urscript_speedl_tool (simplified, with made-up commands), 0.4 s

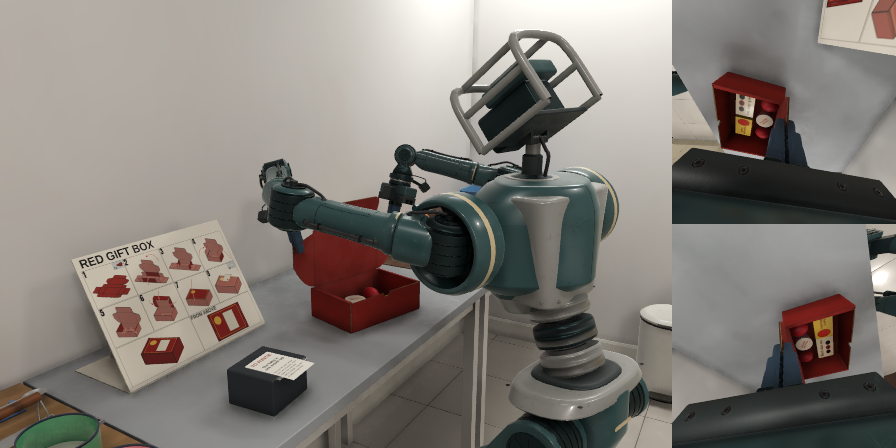R 148 410 1681, -24 96 -17, 57 0 -82, 2. L -106 411 1473, 20 96 19, -67 0 74, 2. Base. Camera 1390, -1 23 97, 100 2 0

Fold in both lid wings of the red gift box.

right: speedl(in_tool([-0.003, 0.026, 0.001, 0.14, 0.00, 0.46]), a=5)
right: rq_move(255)
left: speedl(in_tool([-0.003, -0.027, 0.001, -0.13, 0.00, -0.47]), a=5)
left: rq_move(255)
set_base([0.000, 0.000, 0.000])
